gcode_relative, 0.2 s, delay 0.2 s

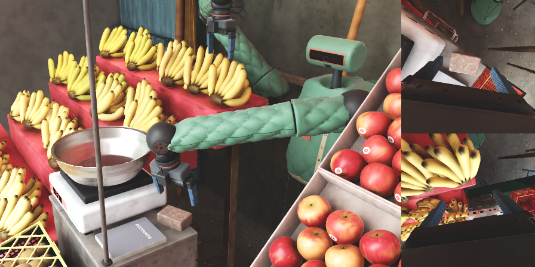R 512 -184 419, 0 0 -100, 0 100 0, 110. L 884 105 96, -26 -10 -96, -37 93 0, 110. Camera 1441 1006 732, -53 -75 -39, -82 58 1

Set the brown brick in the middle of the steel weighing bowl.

T2 G91 G1 X2.6 Y-0.2 Z-19.3
